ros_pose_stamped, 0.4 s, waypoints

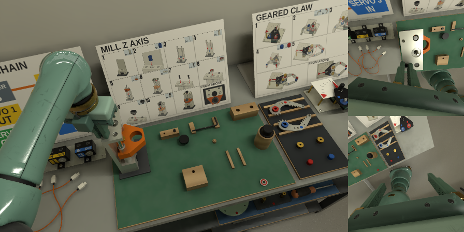R 423 -198 426, 0 0 -100, 0 -100 0, 110. L 452 514 236, 0 0 -100, -13 -99 0, 9. Base. Camera 137 304 737, 58 5 -82, -2 -100 -7
right_pose: {position: {x: 0.4229, y: -0.1983, z: 0.4264}, orientation: {x: 1.000, y: 0.000, z: -0.001, w: 0.000}}
right_gripper: {position: 0.1100}
left_pose: {position: {x: 0.4521, y: 0.5137, z: 0.2365}, orientation: {x: 0.998, y: -0.063, z: 0.001, w: 0.001}}
left_gripper: {position: 0.0088}
base: {forward: 0.0000, left: 0.0000, turn_left: 0.000}

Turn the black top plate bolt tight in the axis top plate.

right_pose: {position: {x: 0.4230, y: -0.1985, z: 0.4263}, orientation: {x: 1.000, y: 0.000, z: -0.001, w: 0.000}}
left_pose: {position: {x: 0.4524, y: 0.5138, z: 0.2359}, orientation: {x: 0.959, y: -0.282, z: 0.000, w: 0.001}}
left_gripper: {position: 0.0000}
base: {forward: 0.0000, left: -0.0001, turn_left: 0.000}
